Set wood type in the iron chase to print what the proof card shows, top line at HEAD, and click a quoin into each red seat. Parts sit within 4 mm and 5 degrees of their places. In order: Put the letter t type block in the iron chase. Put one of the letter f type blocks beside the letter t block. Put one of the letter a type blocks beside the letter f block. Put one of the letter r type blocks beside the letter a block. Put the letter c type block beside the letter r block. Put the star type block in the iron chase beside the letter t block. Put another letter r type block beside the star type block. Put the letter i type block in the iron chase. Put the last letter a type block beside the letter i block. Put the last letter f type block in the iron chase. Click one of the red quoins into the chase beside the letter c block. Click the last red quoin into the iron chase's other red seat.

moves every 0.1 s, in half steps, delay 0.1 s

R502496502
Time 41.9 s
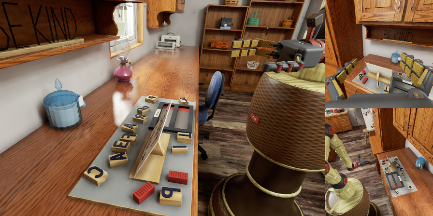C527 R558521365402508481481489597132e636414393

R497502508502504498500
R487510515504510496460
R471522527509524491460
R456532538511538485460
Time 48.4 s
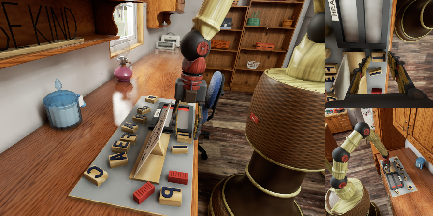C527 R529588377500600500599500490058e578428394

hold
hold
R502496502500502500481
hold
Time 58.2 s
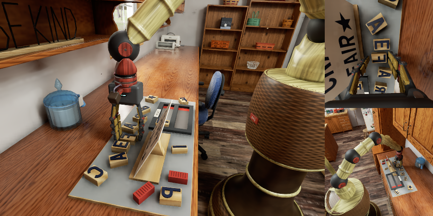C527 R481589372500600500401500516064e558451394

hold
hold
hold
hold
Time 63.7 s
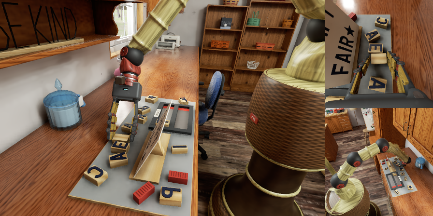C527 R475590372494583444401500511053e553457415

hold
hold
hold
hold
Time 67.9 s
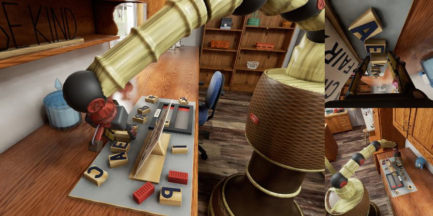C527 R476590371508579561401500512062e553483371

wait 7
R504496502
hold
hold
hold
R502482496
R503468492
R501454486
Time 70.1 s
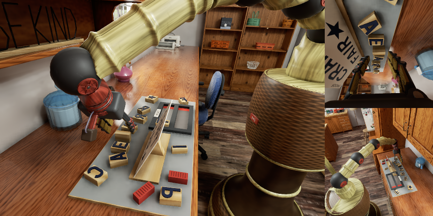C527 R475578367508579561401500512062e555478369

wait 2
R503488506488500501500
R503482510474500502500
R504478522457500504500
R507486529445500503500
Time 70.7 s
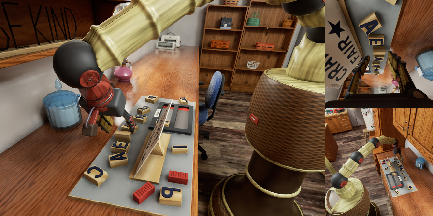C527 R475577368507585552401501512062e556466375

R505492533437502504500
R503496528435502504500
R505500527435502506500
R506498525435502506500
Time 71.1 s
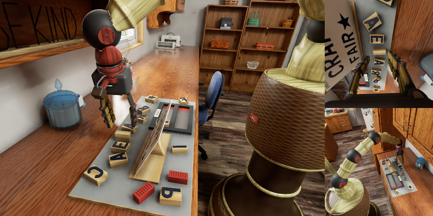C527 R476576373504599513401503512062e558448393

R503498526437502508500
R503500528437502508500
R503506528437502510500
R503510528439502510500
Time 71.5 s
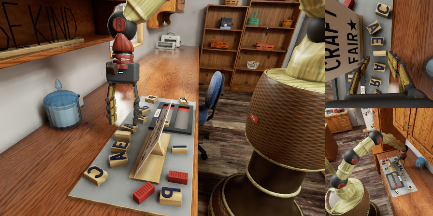C527 R477577378498596472401502512062e559443410

R502516522451500509500
R501518514467500507500
R502512504484500502500
hold
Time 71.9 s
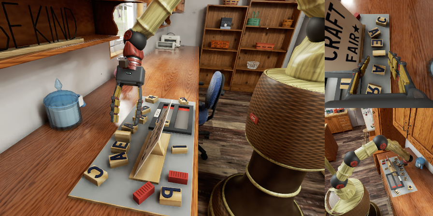C527 R477581382493583445401500512062e557448420

hold
hold
hold
hold
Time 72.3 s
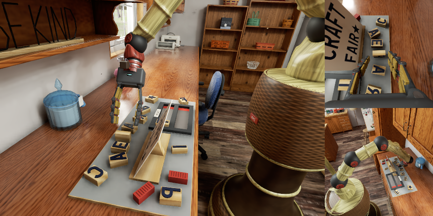C527 R477581382493583445401500512062e557448420

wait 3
R502498500
hold
hold
R502496500
hold
hold
R503506494
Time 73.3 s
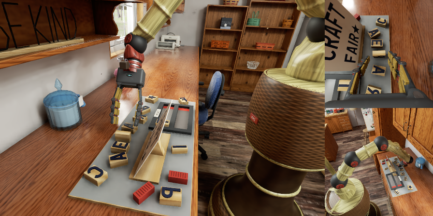C527 R477581381493583445401500512062e557449420

R501516488
R502524482500502500500
R500522482
R500520482
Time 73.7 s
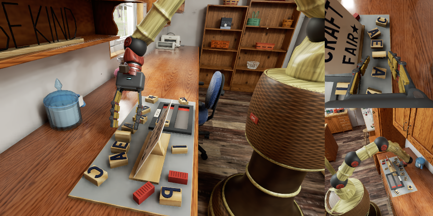C527 R477585379493583445401500513062e555452418

R499518486
R501512492
hold
hold
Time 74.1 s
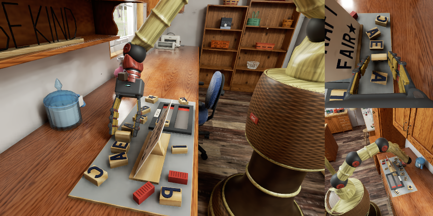C527 R477589376493583445401500513062e554454417

R502494502500500500476
hold
hold
hold
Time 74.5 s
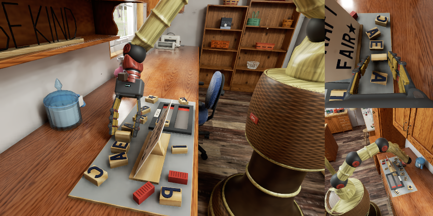C527 R477588376493583445401500513060e554454417

hold
hold
hold
hold
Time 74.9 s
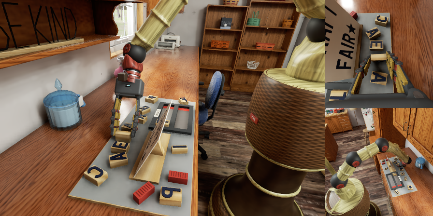C527 R477588376493583445401500513049e554454417

hold
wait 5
R502476502
R502458502502500500500
R502448502514500499500
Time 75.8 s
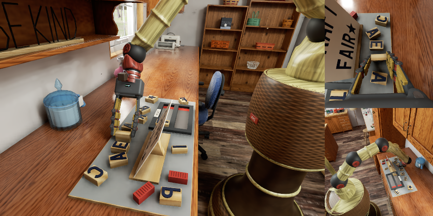C527 R477588376493583445401500513049e554453417

R504460500529498495500
R502474496547498492500
R501486492561498490500
R501492488569500491500
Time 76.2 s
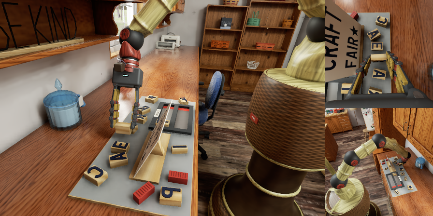C527 R477580376497593464401501513049e558445407

R499494490571500493500
R499496492573500495500
R499496492573498493500
R501500492573500493500
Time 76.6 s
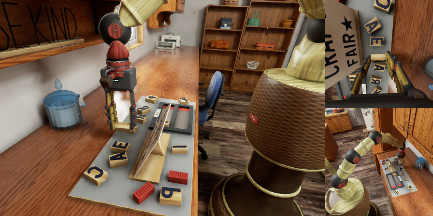C527 R476579374503599511401502513049e557452389

R501502492571500495500
R502510496565500496500
R502518498555498497500
R504530502534498497500
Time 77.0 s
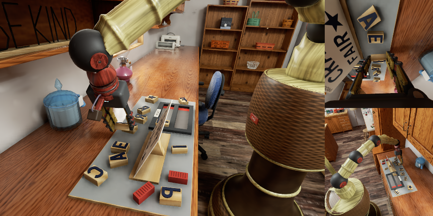C527 R476580372508585553401501514049e555474373

R504534504
R504522504
hold
R504498500
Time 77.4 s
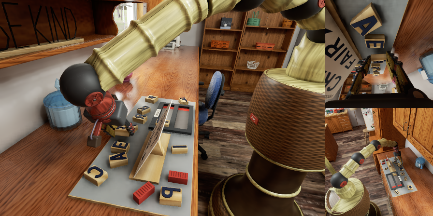C527 R476586372508578562401500513049e554481371

hold
hold
hold
R502500504
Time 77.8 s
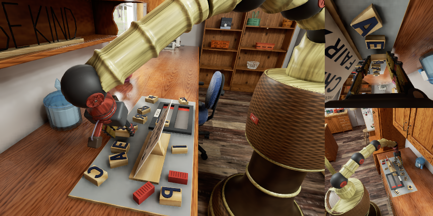C527 R476586371508579561401500513049e554482371

R504504504
R504508502
R504508502
R502508502
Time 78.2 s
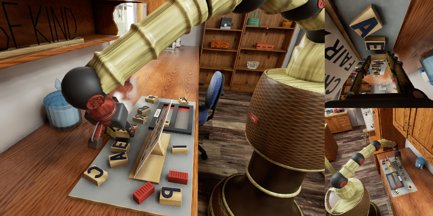C527 R476588372508579561401500513049e554483371

R502508502500500502513
hold
hold
hold
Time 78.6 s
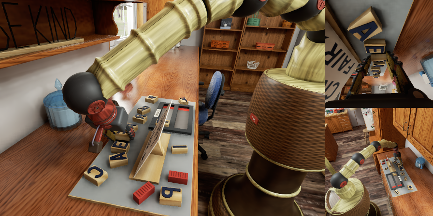C527 R476590372508578562401500513049e554484371

hold
hold
hold
hold
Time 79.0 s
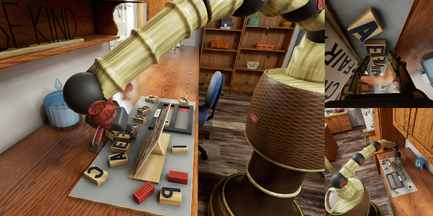C527 R476590372508579561401500513062e553484371

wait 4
R502484498
R503470492
R501456486
R502454484
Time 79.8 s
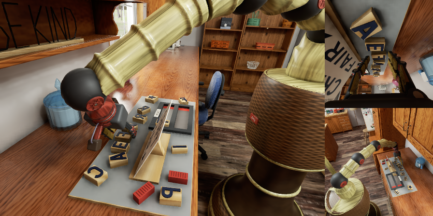C527 R476585370508579561401500513062e554482370

R499456486
R501464488
R503478494
hold
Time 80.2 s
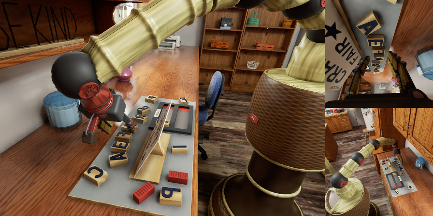C527 R475579367507579561401500513062e555480369

hold
hold
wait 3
R503488508490500501503
R503482514476500502500
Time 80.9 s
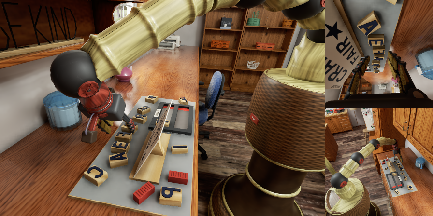C527 R475579367508579561401500513062e555479369

R502478524455502504500
R507488533437502506500
R507498537427502507500
R507506535427500509500
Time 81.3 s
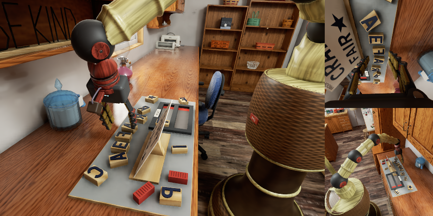C527 R476577372504596527401501513065e558454385

R504516522445502507500
R501518510467502507500
R500514500486500503500
R502504500494500501500
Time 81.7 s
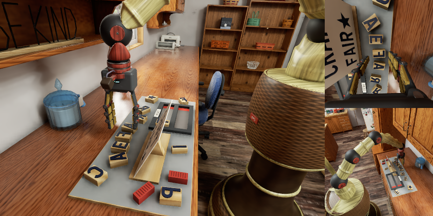C527 R476581375500600501401500513065e558448396

hold
hold
hold
hold
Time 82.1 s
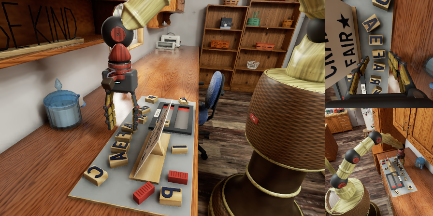C527 R476581375500600500401500514065e558448396

hold
R502512500
R502528500
R504540500
R502534502
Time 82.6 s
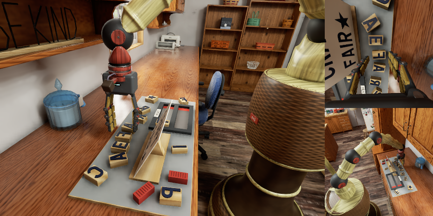C527 R477585375500600500401500514065e557451396

R502518502
hold
hold
R504496502500502500473
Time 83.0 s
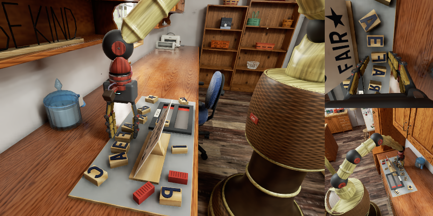C527 R476589375500600500401500514065e556452396

hold
R502498502500500500500
hold
hold
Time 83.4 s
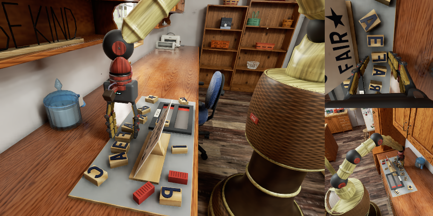C527 R476589375500600500401500514064e556453396

hold
hold
hold
hold
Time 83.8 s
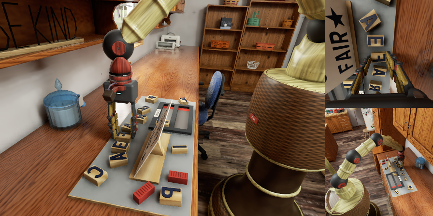C527 R476589375500600500401500514049e556453396

hold
hold
hold
R502478502
R502460504
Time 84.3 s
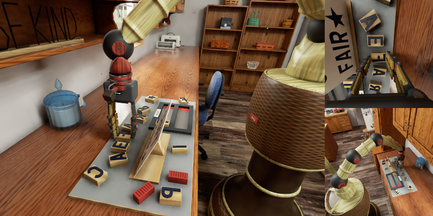C527 R477588375500600500401500514049e556452396

R500444518
R506446539500502498500
R524458565498502496500
R546474583499502494500
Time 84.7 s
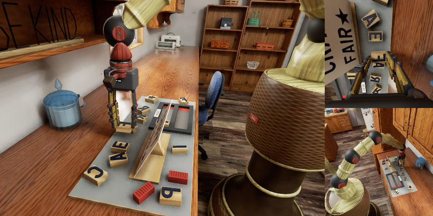C527 R478579382501600500401501515049e560445400

R568488587499502492500
R579492582501502492500
R588496571501502492500
R592500563501502494500
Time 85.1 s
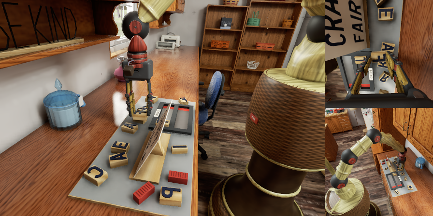C527 R493577397505600499401505516049e565435409

R593502553501502494500
R586506544501502494500
R563512530
R537516516
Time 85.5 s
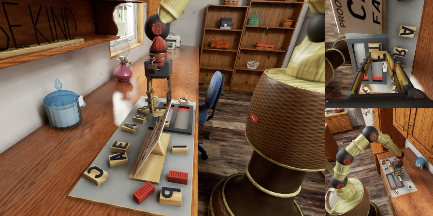C527 R509579406508600499402508518049e571429413

R514510505
hold
hold
hold
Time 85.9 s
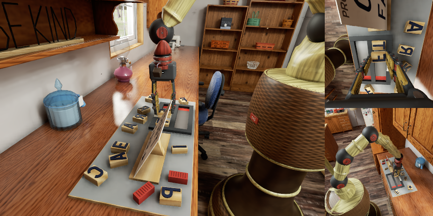C527 R511581407509600499402509518049e571430413

hold
hold
hold
R502504502498502500500
R502512504
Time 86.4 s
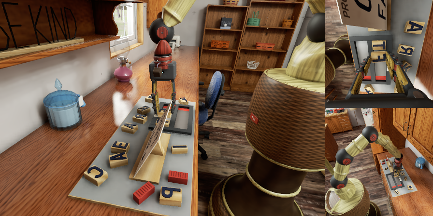C527 R511581406508600499402509518049e571430413

R502516504
R500514502
R500510500
R498506500
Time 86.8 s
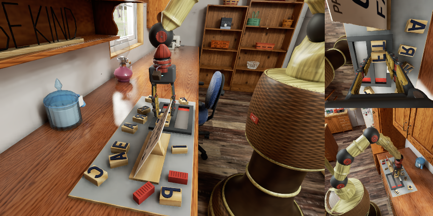C527 R511585407509600498402509518049e569432413

R498504500502500504500
R500506498501500508500
R504506496501500512500
R504504496501500510500
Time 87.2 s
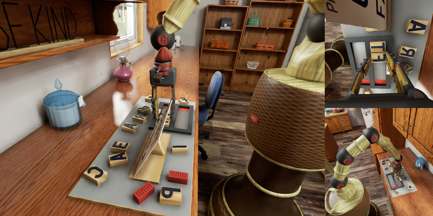C527 R511586406504600499402504518049e570432413

R504504498501500508500
R504504498
hold
Re486498497
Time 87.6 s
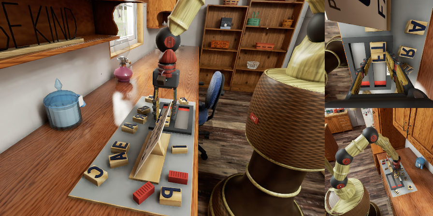C527 R511587406500600500402500518049e570432412

hold
hold
hold
R504498498500500500510
R504498498500500500507
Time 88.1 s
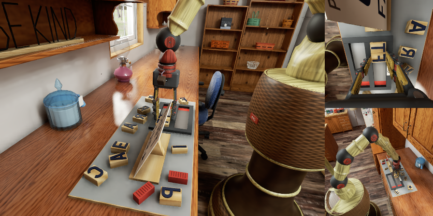C527 R511587406500600500402500518049e570431412

hold
hold
R504498500
hold
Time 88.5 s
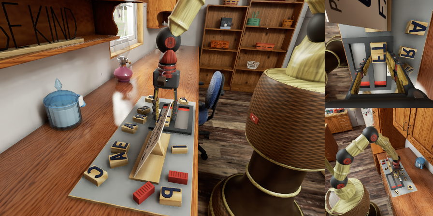C527 R511588405500600500402500518056e570431411

hold
hold
hold
hold
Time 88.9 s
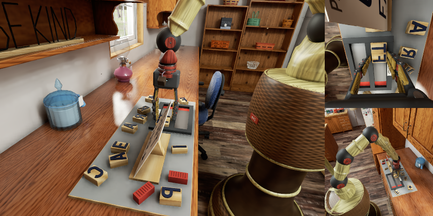C527 R511588406500600500402500518056e570431412

R502482502
R498466500500502502508
R483452492500504502500
R465452483500506500500
R439462470500510500500
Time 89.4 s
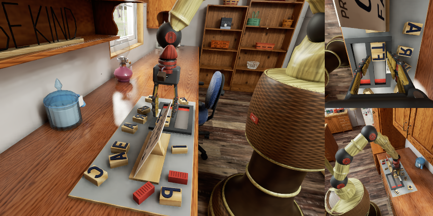C527 R509581404499600500402499520059e572428411

R419476460500512498500
R410488453500514500500
R410494453498514500500
R418500458498512502500
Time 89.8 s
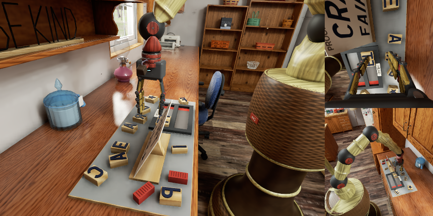C527 R493578396501600501404500528064e565435407

R427504463500510502500
R452512475500506502500
R473514487500504502500
R492510497
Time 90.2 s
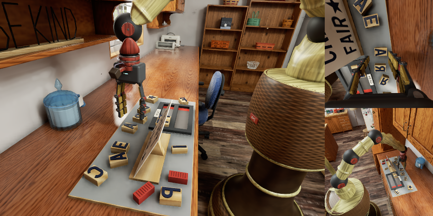C527 R480580390501600500406501534064e559443404

hold
R504496502
hold
hold
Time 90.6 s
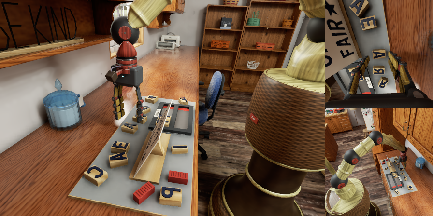C527 R479581389500600500406500534064e559444404

hold
hold
R502512500
R500528500
R502540500
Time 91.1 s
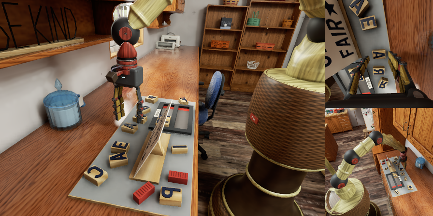C527 R479584389500600500406500534064e558446403

R500534500
R504520500
R502504502
R502496502
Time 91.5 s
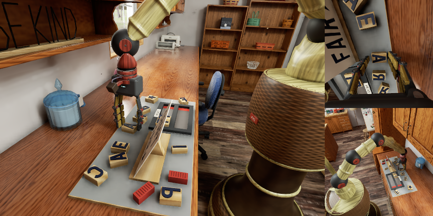C527 R479589389500600500406500534064e557449403

R502496502498500502474
hold
R502496502500500500500
hold
